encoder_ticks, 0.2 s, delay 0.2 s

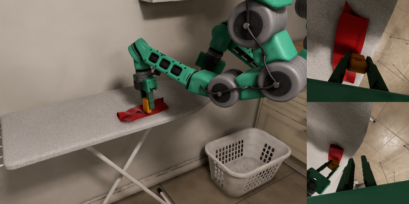R joints -49 -24 38 112 130 135 56, 276 79 993, 22 26 -94, -81 -49 -33, 20. L joints 4 -37 87 52 57 -139 129, 399 255 919, -11 -6 -99, -98 19 10, 43. Torso joints 340. Base. Camera -310 908 1453, 64 -61 -47, -69 -72 0
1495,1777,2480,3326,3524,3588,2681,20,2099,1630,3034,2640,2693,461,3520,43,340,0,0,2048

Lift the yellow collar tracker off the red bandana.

1496,1770,2494,3318,3526,3585,2682,20,2101,1599,3044,2740,2672,446,3515,33,339,0,0,2048
